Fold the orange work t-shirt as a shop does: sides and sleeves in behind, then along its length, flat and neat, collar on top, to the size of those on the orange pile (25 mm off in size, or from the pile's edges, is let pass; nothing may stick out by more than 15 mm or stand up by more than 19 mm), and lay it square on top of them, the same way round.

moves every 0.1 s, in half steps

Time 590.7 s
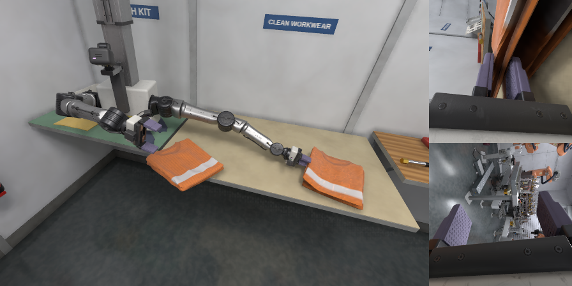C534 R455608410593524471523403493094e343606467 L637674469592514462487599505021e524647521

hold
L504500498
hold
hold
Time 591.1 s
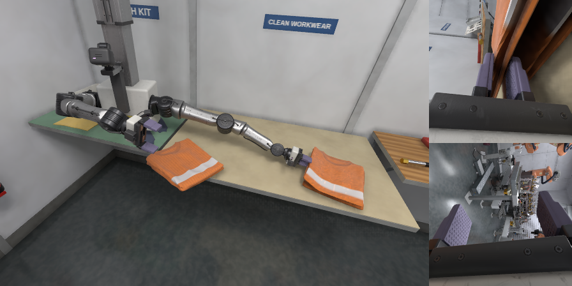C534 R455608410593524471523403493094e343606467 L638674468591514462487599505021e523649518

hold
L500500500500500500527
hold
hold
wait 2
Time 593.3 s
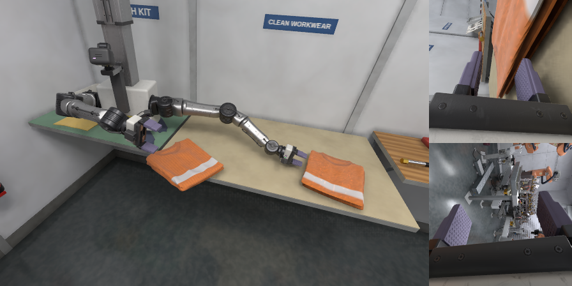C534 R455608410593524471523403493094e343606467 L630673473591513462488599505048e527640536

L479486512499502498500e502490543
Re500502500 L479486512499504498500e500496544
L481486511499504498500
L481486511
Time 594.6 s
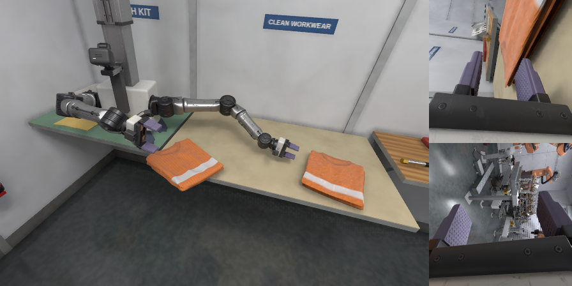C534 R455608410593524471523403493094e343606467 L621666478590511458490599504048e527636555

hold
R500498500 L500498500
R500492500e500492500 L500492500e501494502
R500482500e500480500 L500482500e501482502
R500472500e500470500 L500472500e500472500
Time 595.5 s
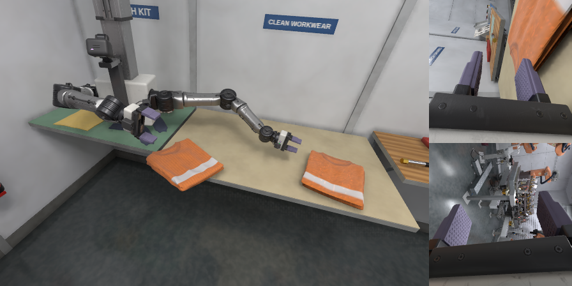C534 R455596410593524471523403493094e344596468 L621654478590511458490599504048e526626555

R500466500e502466499 L500466500e500466500
R500468500e500466500 L499468498e500466500
R500468500e500466500 L499468498e500466500
R500466500e502466499 L500466500e500466500
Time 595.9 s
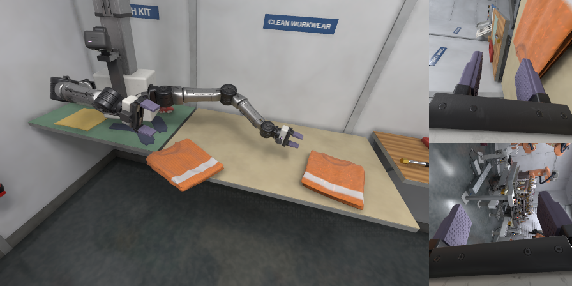C534 R455590410593524471523403493094e344588468 L621648478590511458490599504048e526618555

R500464500e502466499 L500466500e500466500
R500466500e499466498 L500468500e500466500
R500464500e499464498 L500464500e500464500
R500462500e500462500 L500462500e500462500
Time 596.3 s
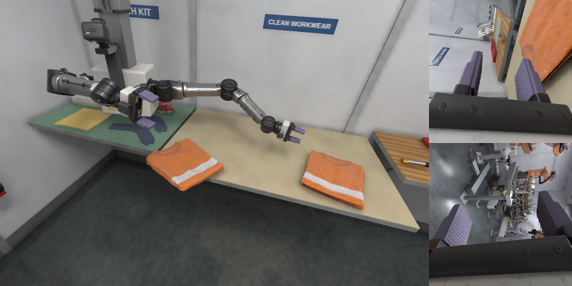C534 R455582410593524471523403493094e344581468 L621640478590511458490599504048e526611555

R500462500e502462499 L500462500e500462500
R500464500e502462499 L500462500e500462500
R500464500e502462499 L500462500e500462500
R500464500e502464499 L500464500e500464500
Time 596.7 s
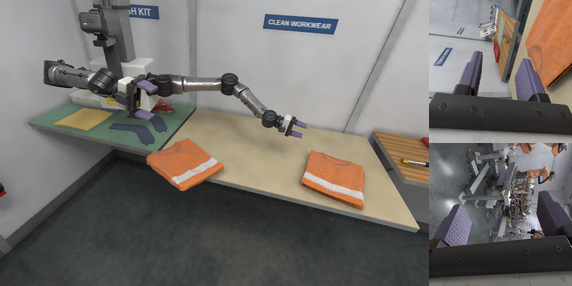C534 R455574410593524471523403493094e344572468 L621632478590511458490599504048e526602555

R500464500e502464499 L500464500e500464500
R500464500e500464500 L500464500e500464500
R500464500e500464500 L500464500e500464500
R500466500e500464500 L500466500e500466500
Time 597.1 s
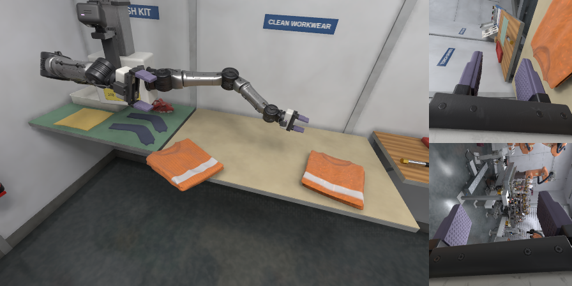C534 R455565410593524471523403493094e344564468 L621623478590511458490599504048e526594555

R500466500e500466500 L500468500e500466500
R500464500e500466500 L500466500e500466500
R500464500e500464500 L500464500e500464500
R500464500e500464500 L500464500e500464500
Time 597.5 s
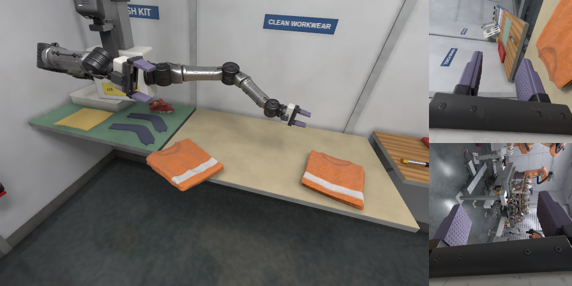C534 R455557410593524471523403493094e344557468 L621615478590511458490599504048e526587555

R500466500e500466500 L500464500e500464500
R500466500e500466500 L500466500e500466500
R500466500e500466500 L500466500e500466500
R500466500e500466500 L500466500e500466500
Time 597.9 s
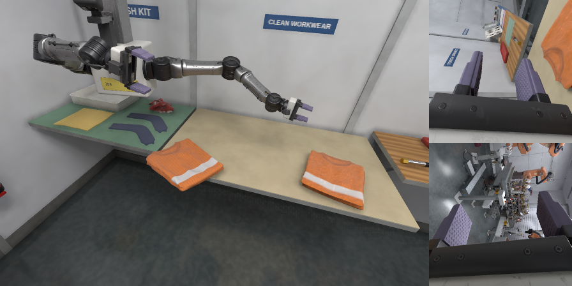C534 R455549410593524471523403493094e344549468 L621607478590511458490599504048e526579555

R500472500e499468498 L500472500e499468498
R500480500e498472496 L500482500e501472497
Re498484496 L500492500e501484497
hold
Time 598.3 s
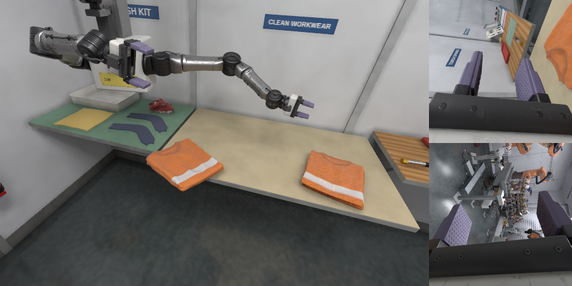C534 R455546410593524471523403493094e344543467 L621604478590511458490599504048e527573555

hold
hold
hold
R489506501 L487502501501498502503
R478514504e466504489 L473506504503496505500
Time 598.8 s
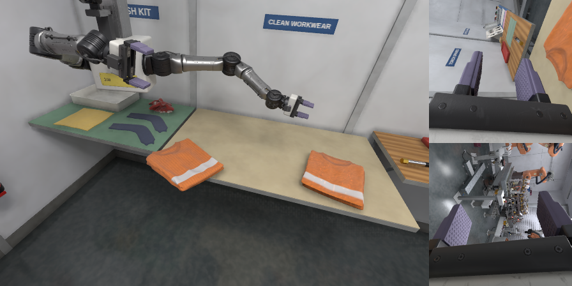C534 R454547410593524471523403493094e342543467 L620604478590511458490599504048e526573555

R467518504e457504487 L465510505502494510500
R467520504 L462510504502494510500
R467520504500502500500 L460510505503494512500
R463522506 L458512504503494512500
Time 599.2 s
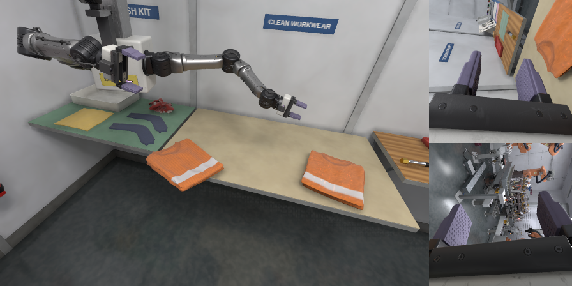C534 R447551411592524470523403493094e333543465 L611606479591519463482598506051e526570560

R459524506 L454514506503494512500
R458526504 L452512505504492514500
R456528505501502497500 L450514505504490514500
R454528506 L448514506504492514500
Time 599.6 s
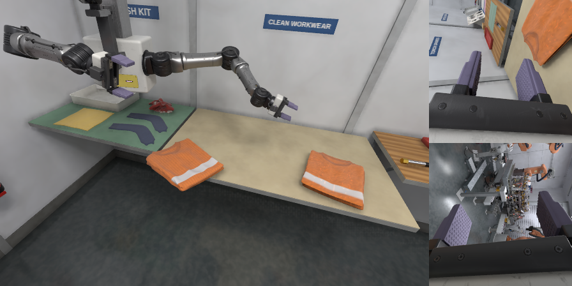C534 R437557412592523469522403492094e322543464 L601609480591529469472596507051e525567563

R450530505 L443516506505492515500
R448532506500500500500 L442516507506490517500
R448532506500502500500 L439516506504490518500
R446532507 L435518508504490518500
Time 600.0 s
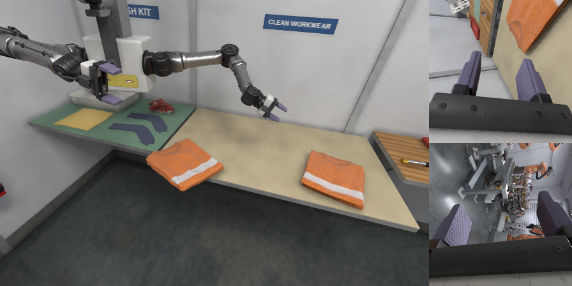C534 R426563413592522468521403492094e310543463 L588613482588541476460591508051e524565566

R444534508 L433518508506488517500e499502507
R443538506500502500500 L433518507506488517500
R442536507499502498500 L433518507504488518500
R440536508 L431520508504488518500
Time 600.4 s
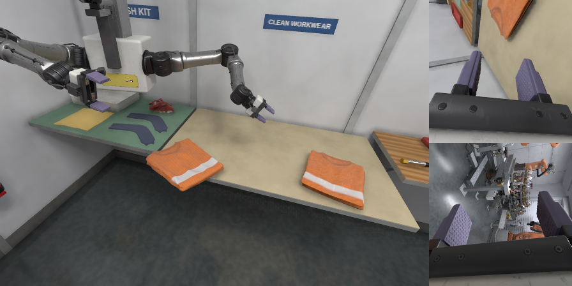C534 R413571415592522466520402492094e298545464 L573617483584553485448585507051e524565567

R439538506 L429520508507488519500
R439538506500502500500 L426520507505488520500
R438538509 L433520508500486520500
R439538510499502498500 L439524510498484521500e502512495
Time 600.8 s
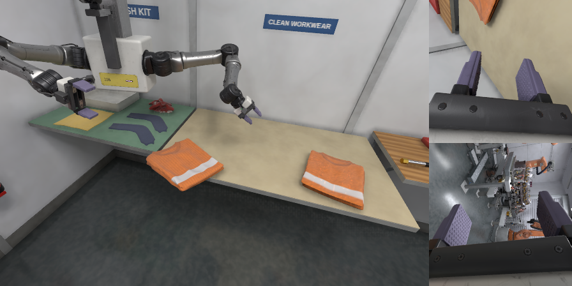C534 R400579416591521465520402492094e286551466 L557621486576565494435576504051e524565566

R438540513 L439526510496484520500e502514495
R439538517 L441524510496484520500e503510497
R439536517500502500500e441540520 L441524511496482520500e503508492
R441538516e443542524 L441524511496482520500
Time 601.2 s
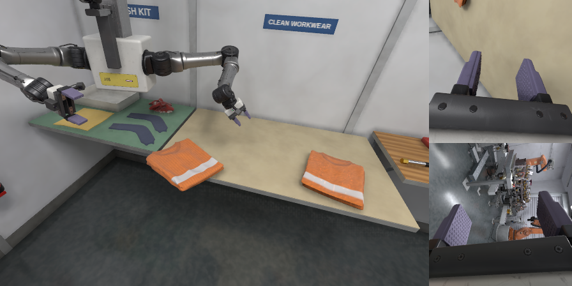C534 R386588419591521464519402492094e272559470 L544627488566575501425566492051e524567565

R442538518 L441524511496484520500
R442536518499500498500 L443524511496484520500
R443538515499502498500 L445524510495484518500
R443538515 L445522510497484517500
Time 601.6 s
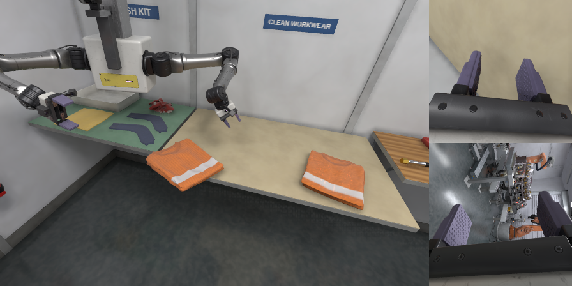C534 R373596423591520463518402492094e260569476 L531632490554584505418554480051e525569563

R446534516 L445522510498484519500
R446534516 L448522511497486517500
R448532515499502498500 L450520510497486517500
R449532514e464560545 L450518510497486517500
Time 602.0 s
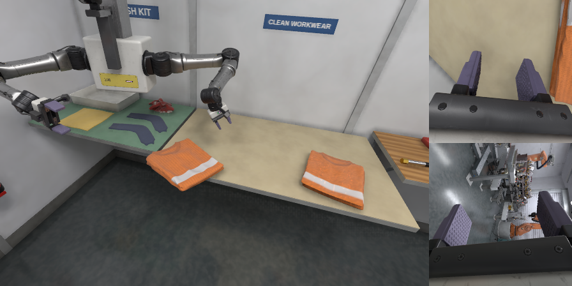C534 R363603426591520462518402492094e250583486 L521636492544589508415544471051e525569562

R453530513e468556545 L451518509496486515500e501510497
R455530512 L455518507496488515500
R456530514499502498500 L457518507496488515500
R458526513 L459516508498488514500
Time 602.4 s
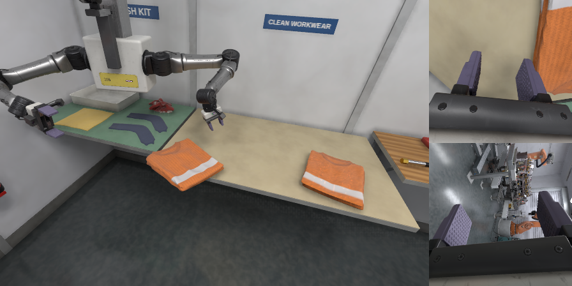C534 R351610429590518461517402493094e243595496 L509640494531595509414532460051e525571561

R461524511 L461514507497490512500
R465524510 L463514506497490512500
R467522509 L465514505499490512500
R468520508 L468512506498490510500
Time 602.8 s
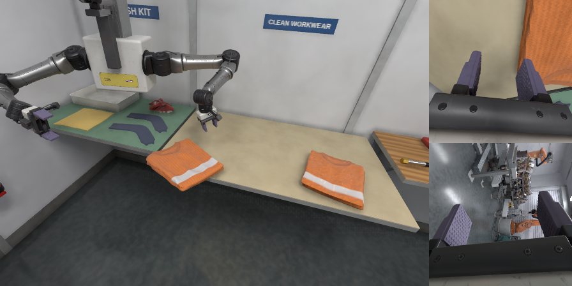C534 R343615432590518461517402493094e240603504 L501644496521597510415523453051e526571560

R471518509499502498500 L471510504498492510500
R475516507 L476508505498494510500
R485510505 L486504502
L494502501
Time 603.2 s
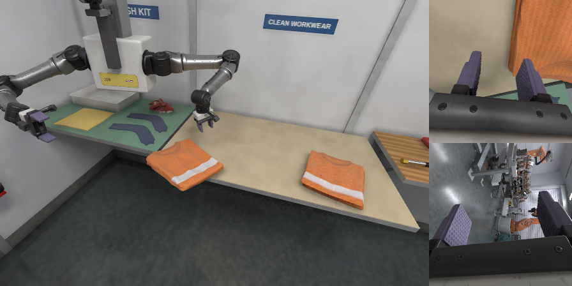C534 R337619433590517460516402493094e238607510 L496645496515598509416518449051e526572559

L499500498500500500500
L500500500
hold
L500500500
L499500498 B500500501
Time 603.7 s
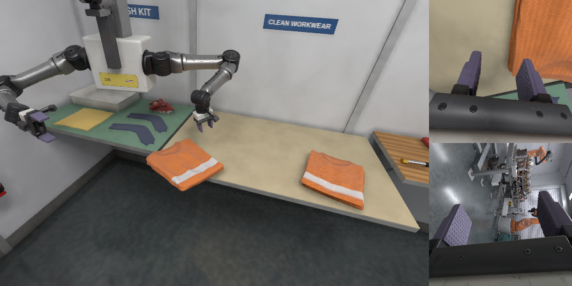C534 R337619433590517460516402493094e238607510 L495645496515598509416518448051e526572559

B501500502
L498500496 B501500503
L497500495500502500500 B501500503
L497500497 B501500504
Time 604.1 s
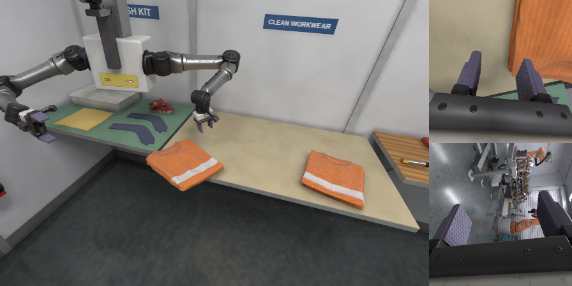C534 R338619432590517461516402493094e239607508 L495645496515598509416518448051e526572559

L497500497500502500500 B502500504
L497500495 B502499505
L497500493500502500500 B502499506
L495500494500502500500 B502500507
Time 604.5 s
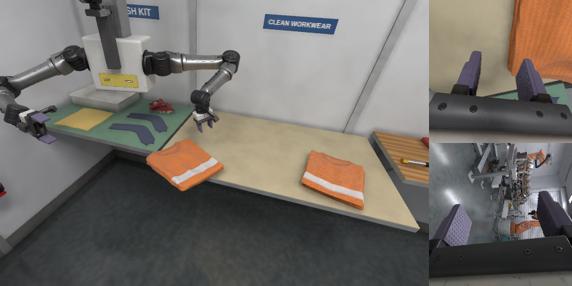C534 R340619431591517462516402493094e239607505 L495646496515598509416518448051e526572559

L497500493500504500500 B503500507
L496500491500504500500 B503499508
L493500490500504500500 B503499509
L492500493 B503499509
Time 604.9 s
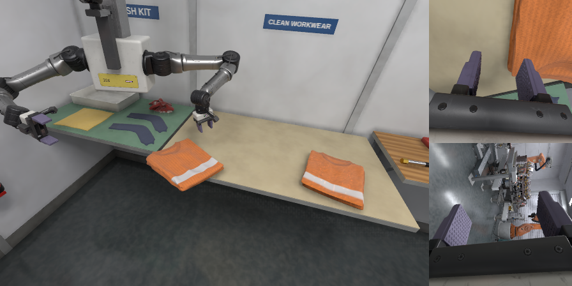C534 R343619429592517465516402494094e240607501 L495646496515598509416518448051e526573559

L496500491500504500500 B504499510
L493500490500504500500 B504499511
L494500487500504500500 B504499511
L492500488500506500500 B504499511
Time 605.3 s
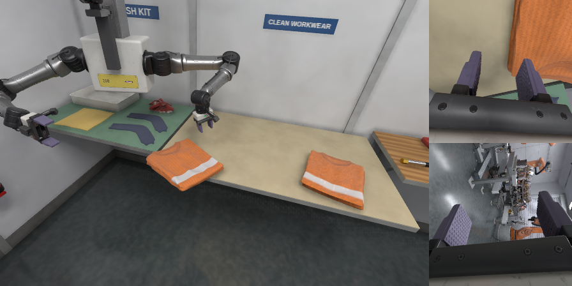C534 R347619426593517468516402494094e242607495 L495646496515598509416518448051e526573559

L493500490500506500500 B504499512
L492500488500506500500 B505499514
L492500486 B505498514
L492500486500504500500 B505498514
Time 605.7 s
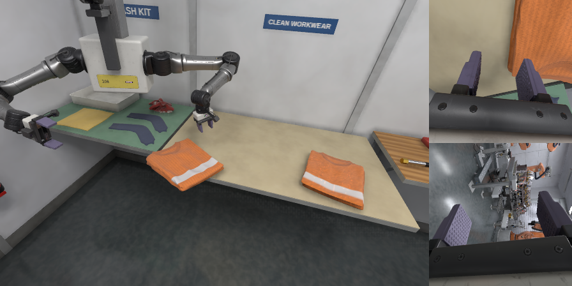C534 R351619423594517471516401495094e243607487 L496645496515598509416518448051e525574560

L490500487500506500500 B506498515
L493500485500508500500 B506498516
L492500484500506500500 B506498516
L492500484500506500500 B506498516
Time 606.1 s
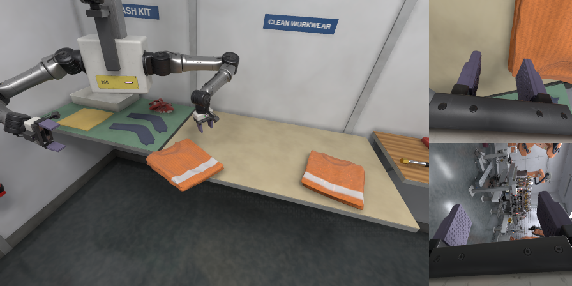C534 R357619419596517476517402496094e246607479 L496645496515598509416518448051e525575561

L491500484500508500500 B506497517
L490500483500508500500 B506497518
L490500483500506500500 B507497518
L492498482500506500500 B507497518
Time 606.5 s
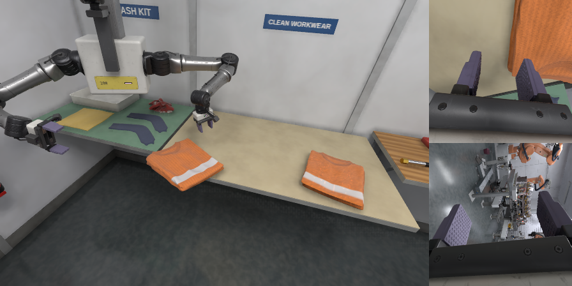C534 R363619416597517481517402497094e249607469 L495645496515598509416518448051e524576561

L492500482500508500500 B507497519
L492500482500508500500 B508497520
L490500483500508500500 B508496520
L491500480500508500500 B507495520
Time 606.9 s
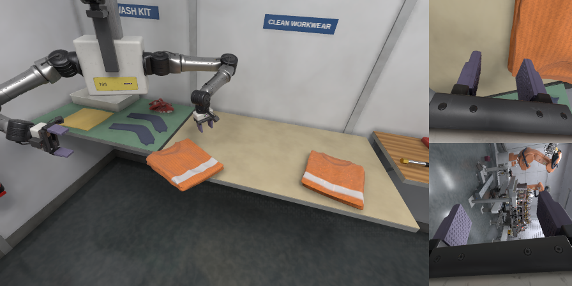C534 R370619412598517487517401498094e253607458 L495645496515598509416518448051e523577562

L489502481500508500500 B508496521
L492500482500508500500 B508496521
L497498479500508500500 B508495522
L491500480500510500500 B508495522
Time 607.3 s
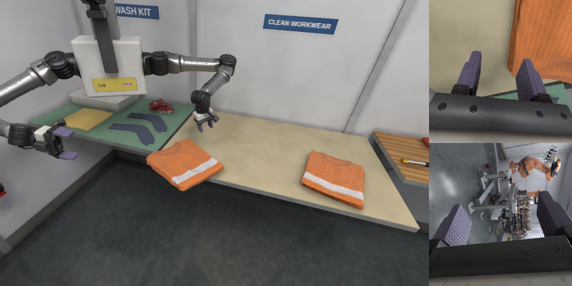C534 R377619408598517494517402499094e257607447 L496645496515598510416518448051e521578563

L491500480500510500500 B508495522
L493500479500508500500 B508495522
L493500479500508500500 B509495523
L493500479500510500500 B509494524
